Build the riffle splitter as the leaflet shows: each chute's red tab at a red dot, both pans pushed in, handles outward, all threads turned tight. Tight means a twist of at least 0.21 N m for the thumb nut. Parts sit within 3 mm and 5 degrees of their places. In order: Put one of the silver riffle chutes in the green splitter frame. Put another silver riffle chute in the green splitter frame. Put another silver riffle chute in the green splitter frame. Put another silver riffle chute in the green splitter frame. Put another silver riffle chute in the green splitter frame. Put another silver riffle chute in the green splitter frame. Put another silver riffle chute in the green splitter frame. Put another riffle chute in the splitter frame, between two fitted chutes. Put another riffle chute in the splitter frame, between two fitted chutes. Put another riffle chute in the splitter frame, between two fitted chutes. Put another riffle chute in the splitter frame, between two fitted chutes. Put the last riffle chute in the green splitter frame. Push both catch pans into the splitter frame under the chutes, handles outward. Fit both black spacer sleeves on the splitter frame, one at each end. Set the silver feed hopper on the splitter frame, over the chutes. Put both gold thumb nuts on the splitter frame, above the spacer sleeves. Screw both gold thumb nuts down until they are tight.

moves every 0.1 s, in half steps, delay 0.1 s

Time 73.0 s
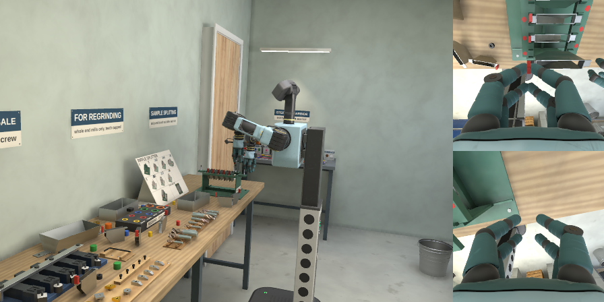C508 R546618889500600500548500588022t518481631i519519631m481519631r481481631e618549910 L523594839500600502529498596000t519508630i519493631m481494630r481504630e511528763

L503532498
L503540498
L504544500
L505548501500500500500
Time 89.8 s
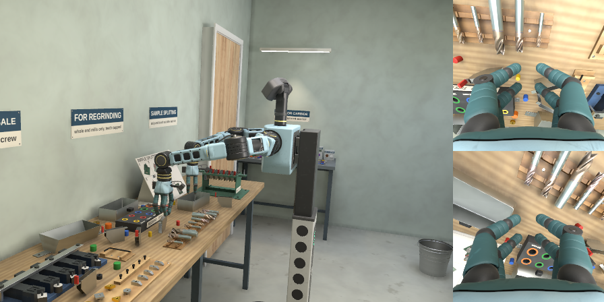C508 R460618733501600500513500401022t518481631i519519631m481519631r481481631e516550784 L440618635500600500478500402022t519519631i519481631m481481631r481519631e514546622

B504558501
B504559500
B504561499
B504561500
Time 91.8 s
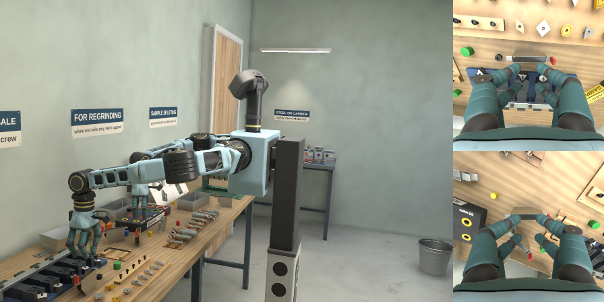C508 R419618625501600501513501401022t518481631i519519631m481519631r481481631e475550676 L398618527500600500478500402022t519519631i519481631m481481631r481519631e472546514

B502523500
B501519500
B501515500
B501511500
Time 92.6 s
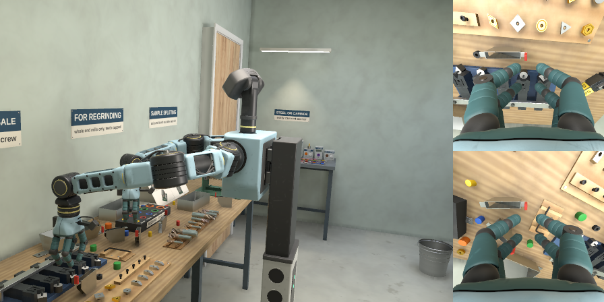C508 R414618612501600501513501401022t518481631i519519631m481519631r481481631e470550664 L393618515500600500478500402022t519519631i519481631m481481631r481519631e467546502

hold
hold
hold
hold
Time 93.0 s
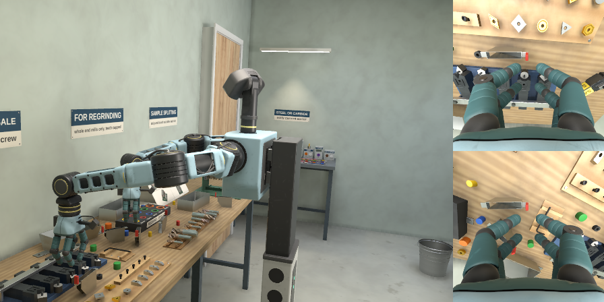C508 R414618613501600500513500401022t518481631i519519631m481519631r481481631e470550664 L393618515500600500478500402022t519519631i519481631m481481631r481519631e467546502

hold
R506514506 L505514504
R507532508 L506530506
R507544508 L504544507
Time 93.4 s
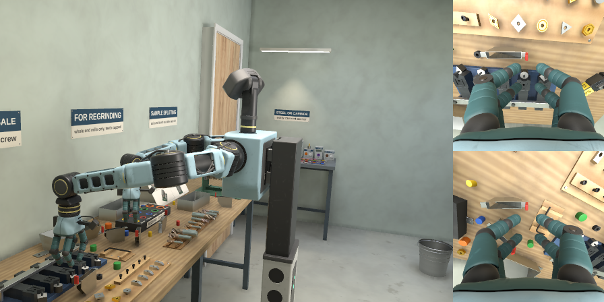C508 R414619613501600500513500401022t518481631i519519631m481519631r481481631e470550664 L393619515500600500478500402022t519519631i519481631m481481631r481519631e467546502

R507544508 L505544509
R507532508 L506530506
L505514504
L504502502
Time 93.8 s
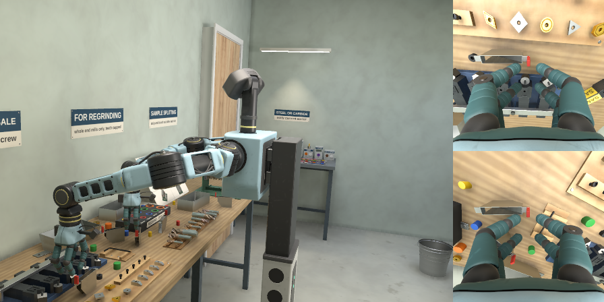C508 R414626614501600500513500401022t518481631i519519631m481519631r481481631e470554664 L394626516500600500478500402022t519519631i519481631m481481631r481519631e466546503

hold
hold
R503518501498500501500t500505500i500494500m500495500r500506500 L501518502t500495500i500504500m500504500r500495500
R504534500 L500534500
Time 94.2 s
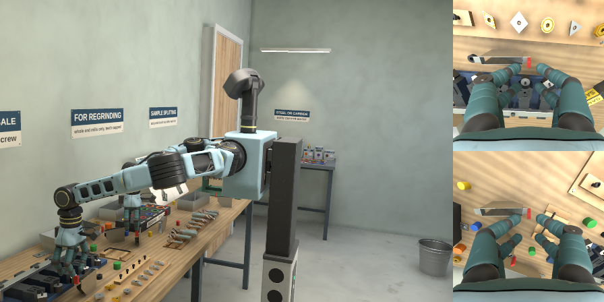C508 R415627614501600501513500401022t518481631i519519631m481519631r481481631e470554664 L394627516500600500478500402022t519519631i519481631m481481631r481519631e465547503

R504532500t500505500i500494500m500495500r500506500 L501534502t500495500m500504500r500495500
Rt500505500i500494500m500494500r500506500 Lt500495500i500504500m500504500r500495500
Rt500505500i500494500m500495500r500506500 L503504501t500495500i500504500m500504500r500495500
Rt500505500i500494500m500495500r500506500 Lt500495500m500504500r500495500
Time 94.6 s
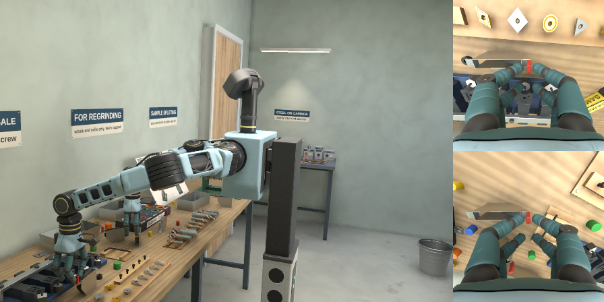C508 R414632614500600500513500401009t518487631i519513631m481513631r481488632e470557663 L393632516500600500478500402012t519513631i519485631m481485631r481514631e464547504

Rt500506500i500494500m500494500r500506500 Lt500495500i500504500m500504500r500495500
Rt500501500i500499500m500495500 Lt500495500i500504500m500504500r500495500
Rt500506497i500490495m500493496r500508496 Lt499500500i500499500m500504500r500495500
Rt500515492i500475486m500480488r500521487 Lt500501500i500499500m500504500
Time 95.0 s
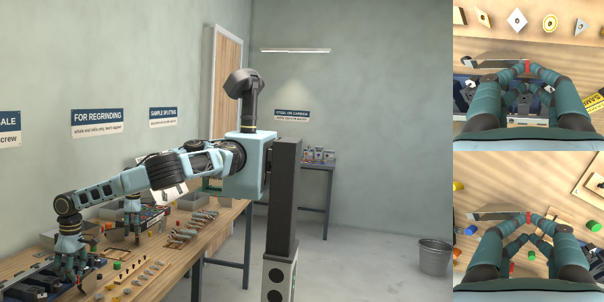C508 R415632614500600500513500401003t518491632i519510633m481507632r481493632e470557663 L393632516500600500478500402004t519508631i519488631m481490631r481508631e464547504

R504496502t500523486i500465475m500469477r500532476 L504494502m500504500
R504488502t500525485i500463473m500467475r500533474 L504486502t500498500i500501500m500501500
R504468502m500467475r500533474 L503468501t500489495i500515494m500514493r500484492
R505444504500498500500 L504448502t500480489i500529484m500527483r500471481
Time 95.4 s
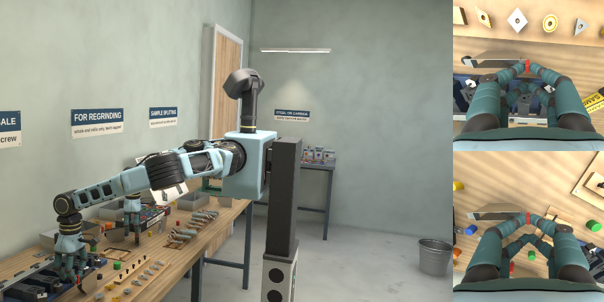C508 R415631614500600500513500401000t518492631i519508631m481506630r481496630e470557664 L393631516500600500478500402005t519509632i519487631m481492631r481506632e464547504

R510414513500490500500 L504418511500506500500t500476484i500536475m500535474r500465472
R519396524501478502500 L509400527500514500500t500477486i500536475
R533404544503458501500 L516408558502534499500t500479487
R544428562503440501500 L522432589502552499500
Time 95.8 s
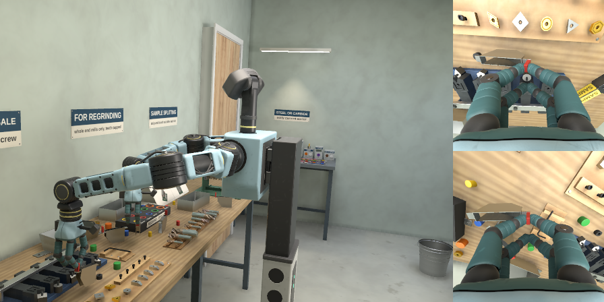C508 R415619615500600500518500402000t518492631i519508631m481506630r481496630e469550669 L393620518500600500475500403000t519504629i519489631m481494630r481503630e467546502

R551452575503428501500 L527456609503566498500i500536474
R553464578503424501500 L528468618503572498500
R555470577504422500500 L529472620502574496500
R555470577504422500500 L529476620502574496500
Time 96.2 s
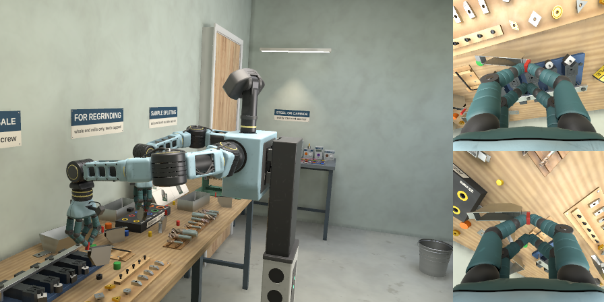C508 R423609626498600501553502415000t518492631i519508631m481506630r481496630e470542686 L397610534500600501444501417000t519504629i519489631m481494630r481503630e466545502

R555470577504422500500 L531476619502574496500
R555470577503422501500 L531476619502572496500
R555472577503422501500 L529476620502572496500
R553472578501422502500 L529476620502572496500e449476548
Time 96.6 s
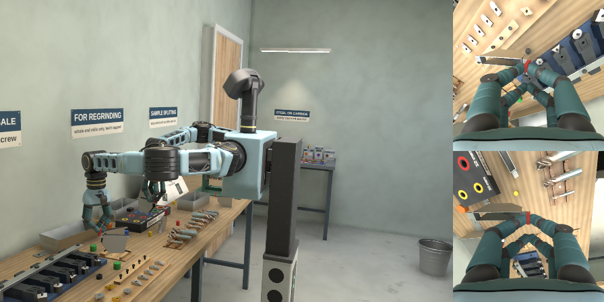C508 R431604639496600502585504448000t518492631i519508631m481506630r481496630e476538702 L402606554503600501414503449000t519504629i519489631m481494630r481503630e460542507

R553472578501422502500 L529476620502574496500e446476557
R553470578501422502500 L529474620501574497500e445474565
R555470577502422503500 L529474620501574497500e447474571
R555472577502422503500 L529474620501572497500
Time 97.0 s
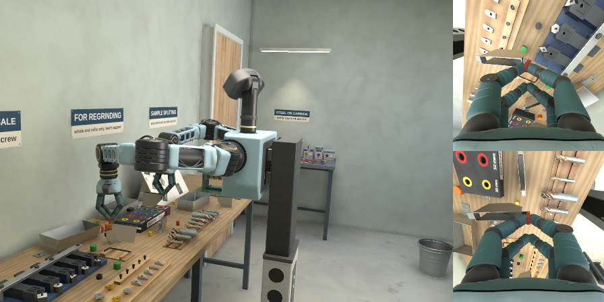C508 R440599652494600500599506491000t518492631i519507631m481506630r481496630e485536716 L406602575505600500401505490000t519504629i519489631m481494630r481503630e451538516

R555472577501422502500 L531476619501572497500
R553472578499422503500 L529476617501572497500
R553472578498422501500 L528476618501572497500
R553470578499422503500 L528476618501572497500t500480488i500537473
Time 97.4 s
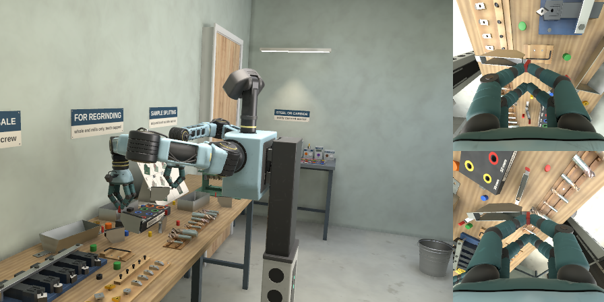C508 R449594665493600497593508536000t518492631i519507631m481506630r481496630e498536728 L410598595506600497406507533000t519504629i519489631m481494630r481503630e443535530

R553470578499424503500 L529476620501572497500
R554472575498424501500 L531476619501572497500
R554472575498422501500 L529476617499574498500e484488614
R551472575498424501500 L529476617499574498500e492488616
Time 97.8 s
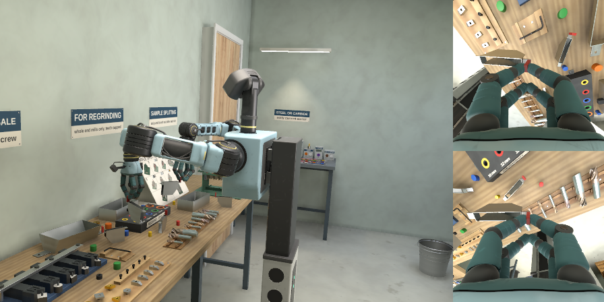C508 R457589678493599493568510573000t518492631i519507631m481506630r481496630e514538737 L415594616506600494429508570000t519504629i519489631m481494630r481503630e437533547

R544476562498436501500 L529476617499572498500e502482622
R533480548498450501500 L528476618499572498500
R521488527499470498500 L527476617498572501500
L526476615498572501500
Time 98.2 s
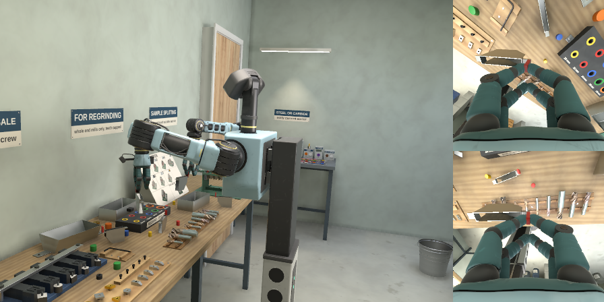C508 R465585689495599489534512593000t518492631i519507631m481506630r481496630e528540741 L420591637504599490465511593000t519504629i519489631m481494630r481503630e436530568

L527476614498572501500
L527478609500570500500
L524480592500560500500
L518486570501546502500
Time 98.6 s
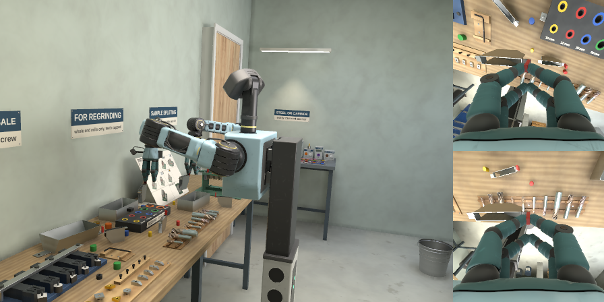C508 R466584691497599489529512595000t518492631i519507631m481506630r481496630e529540741 L424587657500599488508512599000t519504629i519489631m481494630r481503630e442531589

L512490540501528502500
Ri500463472 L505494516
L500496500501504502500t500481489i500537472
hold
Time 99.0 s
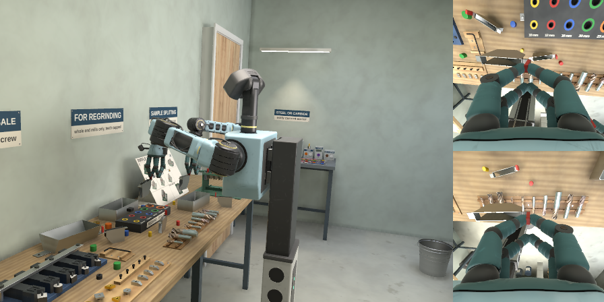C508 R466584691497599489529512595000t518492631i519507631m481506630r481496630e529540741 L426585667497599488528512595000t519504629i519489631m481494630r481503630e447532599

hold
hold
hold
hold
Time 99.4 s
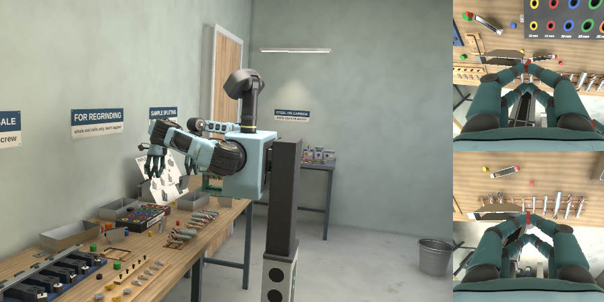C508 R466584691497599489529512595000t518492631i519507631m481506630r481496630e529540741 L426585667497599488529512595000t519505630i519489631m481494630r481503630e447532599

R501498495 L500498493
hold
R501498495
hold
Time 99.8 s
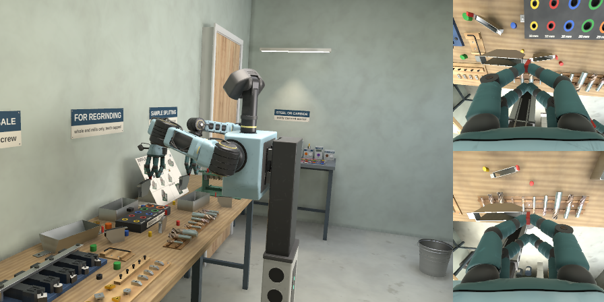C508 R466584691497599489529512595000t518492631i519507631m481506630r481496630e529540741 L426585666497599488528512595000t519505630i519489631m481494630r481503630e447532598

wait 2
B500498500
B500495500
B500491500
B500486500
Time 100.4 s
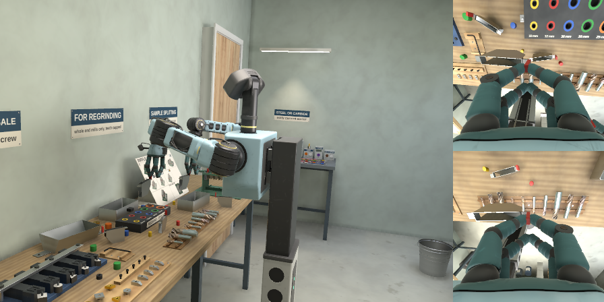C508 R466584691497599489529511595000t518492631i519507631m481506630r481496630e529540742 L426585667497599488528512595000t519505630i519489631m481494630r481503630e447532599

B500482500
B500478500
B499475500
Lt500481490i500537471 B499471500
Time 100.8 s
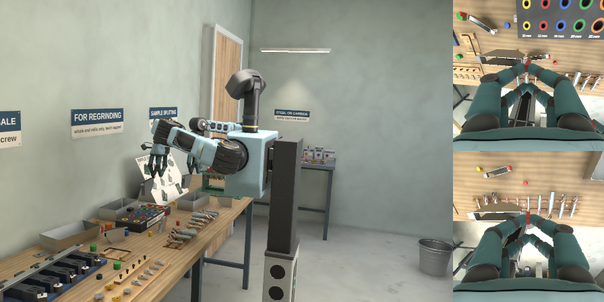C508 R468584699497599489529512595000t518492631i519507631m481506630r481496630e531540749 L428585674497599488528512595000t519505630i519489631m481494630r481503630e450532606

B500467499
B500464499
L502500499 B500461500
B499457500
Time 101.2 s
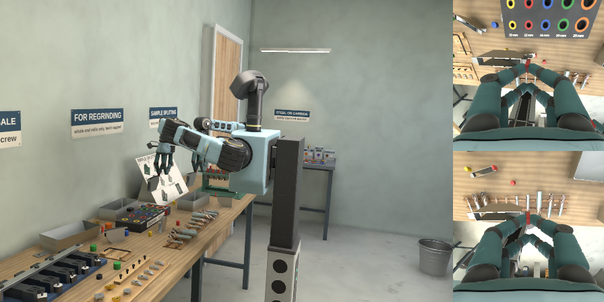C508 R473584712497599489529512595000t518492631i519507631m481506630r481496630e536540762 L433585687497599488529512595000t519506630i519490630m481494630r481503630e454532619

B499454499
B499451499
B500449500
B500446500
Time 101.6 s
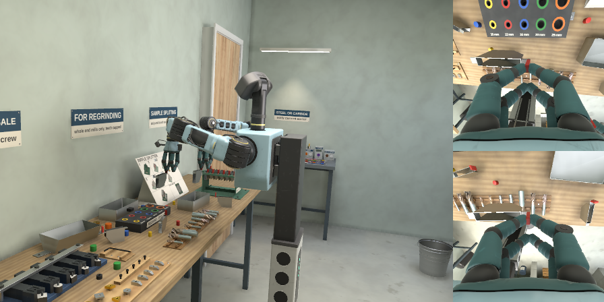C508 R479584730497599489529512595000t518492631i519507631m481506630r481496630e542540781 L439585706497599488529512595000t519506630i519490630m481494630r481503630e460532638

B499444499
B499442499
B499441500
B500439500
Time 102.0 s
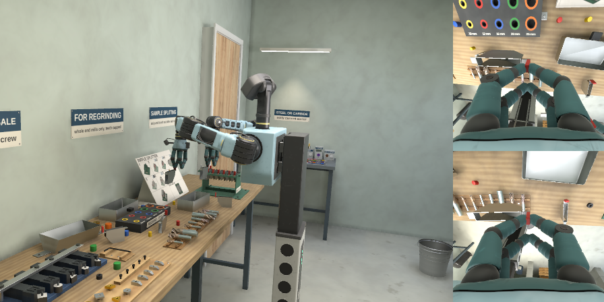C508 R486585753497599489529512595000t518492631i519507631m481506630r481496630e550540804 L446585729497599488529512595000t519506630i519490630m481494630r481503630e467532661

B500438499
B499437499
B499436500
B499435500
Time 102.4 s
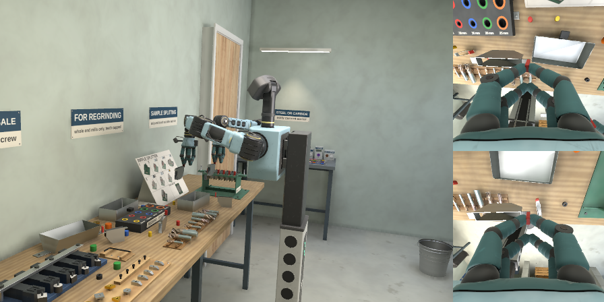C508 R496585782497599489529512595000t518492631i519507631m481506630r481496630e560540835 L455585758497599488529512595000t519506630i519490630m481494630r481503630e478532693

B499435499
B499435499
B500436499
B500437500
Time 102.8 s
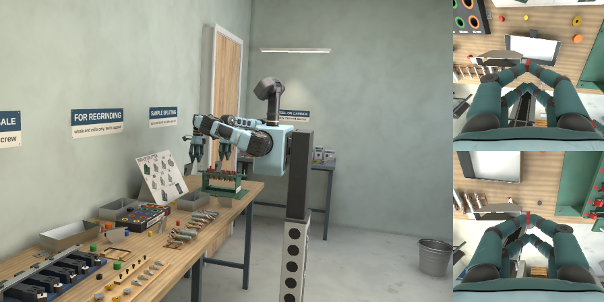C508 R504584806497599489530512595000t518492631i519507631m481506630r481496630e567540856 L464585781497599488529512595000t519506630i519490630m481494630r481503630e484532713

B499437500
B499438500
B499440499
B499442499
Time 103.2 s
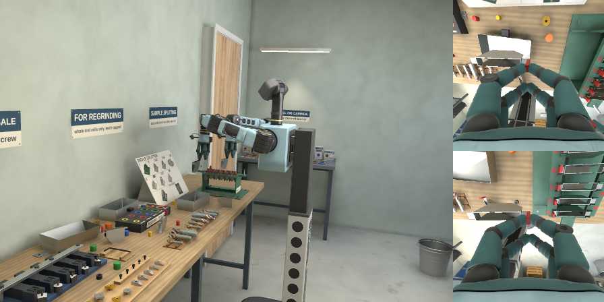C508 R512584831497599489530512595000t518492631i519507631m481506630r481496630e575540881 L472585807497599488529512595000t519506630i519490630m481494630r481503630e493532739

B499443499
B500445500
B500447500
B500450500
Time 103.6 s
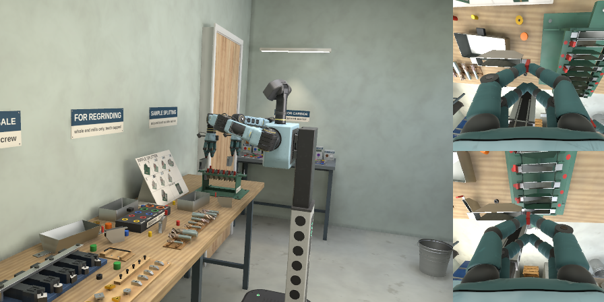C508 R520584855497599489530512595000t518492631i519507631m481506630r481496630e583540905 L480585831497599488529512595000t519506630i519490630m481494630r481503630e500532762

B499453499
B499456499
B499459500
Rt501523486i499463471 B500462500
